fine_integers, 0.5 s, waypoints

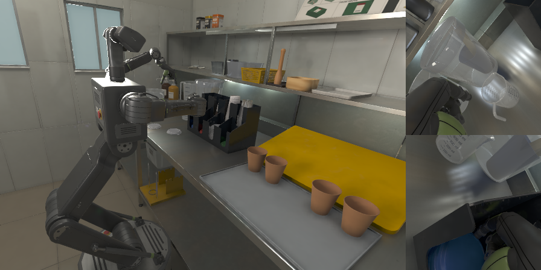R 578 177 49, 12 -13 -99, 74 67 0, 51, tips 15 2 124, 15 93 125, 6 44 66, -10 41 59, -22 40 53. L 487 451 297, 3 17 -99, -100 9 -1, 69, tips 15 12 123, 15 -101 125, 6 -43 74, -9 -41 66, -21 -39 59. Base. Camera -211 -995 512, 54 76 -36, 83 -56 6
57831,17689,4913,12084,27257,-1050,5112,1472,244,12436,1503,9292,12519,619,4420,6629,-964,4137,5919,-2164,4039,5334,48713,45150,29664,-20262,22184,1617,6892,1517,1185,12305,1509,-10079,12523,601,-4336,7392,-943,-4056,6574,-2126,-3894,5924,0,0,0

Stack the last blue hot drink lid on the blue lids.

57692,17557,4380,12071,27255,-1041,3646,1485,896,12464,1556,8633,12653,619,4370,6673,-977,4078,5968,-2142,4041,5321,48719,45142,29671,-20256,22178,1628,6906,1510,1196,12353,1498,-10501,12353,603,-4365,7373,-948,-3981,6515,-2066,-3907,5870,2,15,2
